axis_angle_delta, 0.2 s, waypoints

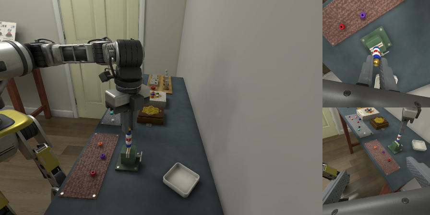R 376 -191 272, 15 84 -52, 96 -1 27, 110. L 560 102 145, 0 0 -100, 35 94 0, 13. Camera 789 -239 442, -32 81 -48, 91 41 9

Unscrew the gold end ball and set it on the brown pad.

left position: 0.0 0.0 0.0; rotation: 0.00 0.00 1.00 11.8; gripper: 1.0
